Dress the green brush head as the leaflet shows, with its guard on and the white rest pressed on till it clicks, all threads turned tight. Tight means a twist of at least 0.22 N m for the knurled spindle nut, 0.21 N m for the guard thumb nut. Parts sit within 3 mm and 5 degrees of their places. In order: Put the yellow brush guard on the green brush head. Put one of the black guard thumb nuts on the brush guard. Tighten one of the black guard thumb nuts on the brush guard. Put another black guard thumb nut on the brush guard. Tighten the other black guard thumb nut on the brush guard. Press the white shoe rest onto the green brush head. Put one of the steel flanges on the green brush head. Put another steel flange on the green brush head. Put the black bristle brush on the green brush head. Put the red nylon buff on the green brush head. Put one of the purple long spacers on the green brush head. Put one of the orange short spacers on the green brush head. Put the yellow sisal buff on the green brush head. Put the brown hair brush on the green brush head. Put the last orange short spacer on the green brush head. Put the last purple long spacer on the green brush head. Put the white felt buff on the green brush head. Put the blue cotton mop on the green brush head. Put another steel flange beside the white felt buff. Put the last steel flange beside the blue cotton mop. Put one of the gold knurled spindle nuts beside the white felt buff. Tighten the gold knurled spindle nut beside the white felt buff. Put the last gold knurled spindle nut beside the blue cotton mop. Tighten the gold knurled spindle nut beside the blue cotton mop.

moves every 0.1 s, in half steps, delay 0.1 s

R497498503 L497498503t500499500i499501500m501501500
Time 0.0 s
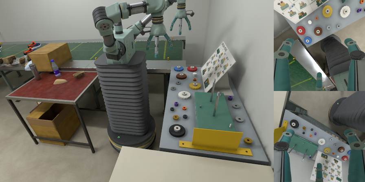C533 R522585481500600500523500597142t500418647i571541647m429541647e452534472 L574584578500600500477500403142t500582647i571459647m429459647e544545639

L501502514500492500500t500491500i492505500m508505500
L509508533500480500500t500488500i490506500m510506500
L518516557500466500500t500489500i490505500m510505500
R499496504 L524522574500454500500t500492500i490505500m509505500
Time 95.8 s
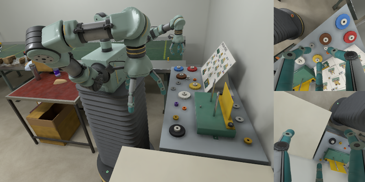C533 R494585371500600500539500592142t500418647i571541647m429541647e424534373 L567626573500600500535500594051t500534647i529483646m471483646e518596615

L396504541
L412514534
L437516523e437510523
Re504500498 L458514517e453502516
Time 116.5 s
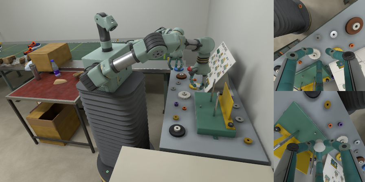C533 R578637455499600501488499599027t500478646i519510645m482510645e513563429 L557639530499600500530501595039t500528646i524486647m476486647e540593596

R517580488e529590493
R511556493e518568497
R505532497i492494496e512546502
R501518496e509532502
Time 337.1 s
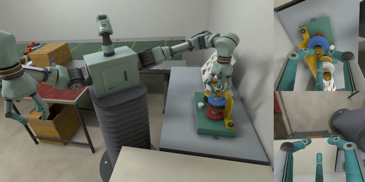C533 R407585353500600500572500569052t500466646i530517646m471517646e351551390 L592625432500600500400500498036t500526646i522487646m477487647e593583501

L439482530500432500500t500525501i522487500m479487500
L435490532500428500500t500527500i524486500m477486500
L435500532499428502500t500524500i523487500m478487500
L438520532499434502500m485491499
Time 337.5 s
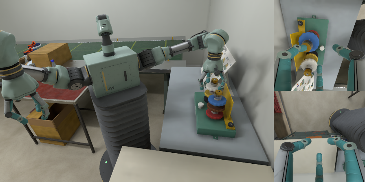C533 R407585354500600500572500569052t500466646i530517646m471517646e351551390 L582622437501600500409501459088t500554647i545474647m455474647e592584503

L444540527499442502500
L461550519502460501500
L478550511502476501500
L497532500
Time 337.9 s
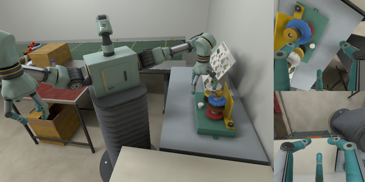C533 R406585354500600500572500569052t500466646i530517646m471517646e351551390 L572628441501600499429500430121t500569647i559466647m441466647e593588506

L513516490
L531502487
L543498486
L544498484
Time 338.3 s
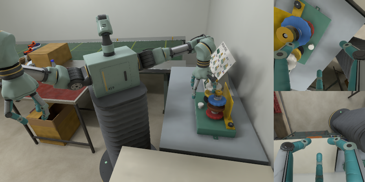C533 R406585353500600500572500569052t500466646i530517646m471517646e351551390 L574633440500600500432500427119t500569647i556466647m440466646e593590506

L536498478i509499498
L526500472i513498497
L513498469i516501497
L500496469i518506498
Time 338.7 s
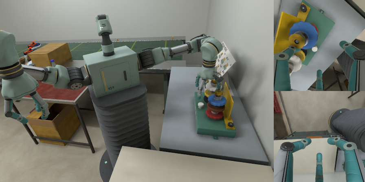C533 R406585354500600500572500569052t500466646i530517646m471517646e352551389 L580633438500600500433500426118t500569647i549459647m440466646e593589504

L487494471i515510499
L475494477i507512500
L466494488i500511501
L455494501i495509502e500488490
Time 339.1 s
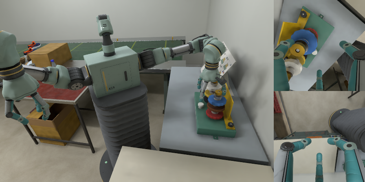C533 R407585353500600500572500569052t500466646i530517646m471517646e351551390 L580633432500600500433500426129t500569647i570461644m440466646e594588500

L446496512i492508503
L449496528i491507503
L463498539i492504502
L494498542i494496501
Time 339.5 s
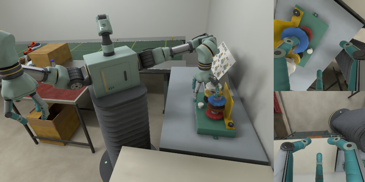C533 R406585354500600500572500569052t500466646i530517646m471517646e351551390 L571633433501600500432500427123t500569647i566471646m440466646e594586499

L523498535i496493500
L547498518i498494500
L553498502
L546498489i503497499
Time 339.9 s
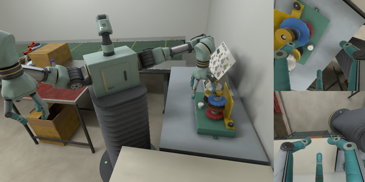C533 R406585354500600500572500569052t500466646i530517646m471517646e351551390 L573633439500600500432500427119t500569647i557468647m440466646e593589505

L538500479i510496498
L526500472i515496498
L515500469i519499498
L501498467i520503497
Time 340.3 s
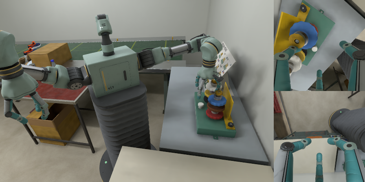C533 R406585354500600500572500569052t500466646i530517646m471517646e352551389 L580633438500600500433500426117t500569647i548460647m440466646e593589505

L489496470i516509498
L474494478i508511499
L466494488i501510501
L453496500i496508502
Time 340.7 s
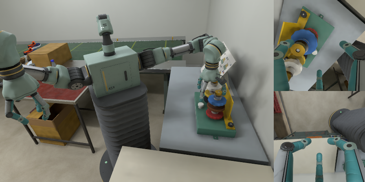C533 R407585353500600500572500569052t500466646i530517646m471517646e351551390 L580633432500600500433500426129t500569647i571461643m440466646e594587500

L447498514i494507503
L450498529i491507503
L463498539i489505503
L494496539i492497501
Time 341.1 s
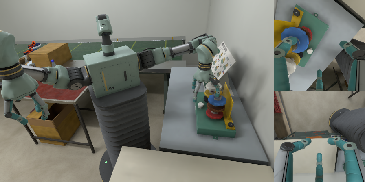C533 R406585353500600500572500569052t500466646i530517646m471517646e351551390 L572633434501600500432500427125t500569647i568471645m440466646e594587499

L523498535i495494501
L546498517
L553498502
L547498487i502498499
